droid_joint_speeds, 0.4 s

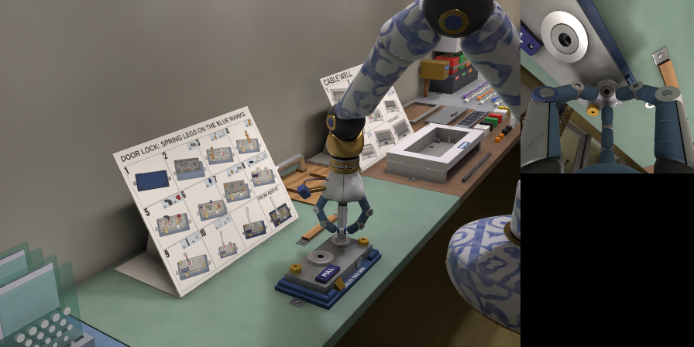R joints -44 39 -49 121 47 41 36, 446 22 875, 0 0 -100, 29 -96 1, 27, tips 0 -22 132, 18 11 132, -18 11 132. Torso joints 548. Base. Camera 136 1042 1426, 41 -84 -36, -90 -43 -2

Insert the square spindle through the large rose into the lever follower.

[-0.02, -0.02, -0.02, 0.00, -0.03, 0.01, 0.02, 0.78, 0.000, 0.000, 0.000, 0.000, 0.000, 0.000, 0.000, 0.000, 0.000, 0.001, 0.000, 0.000, 0.000]
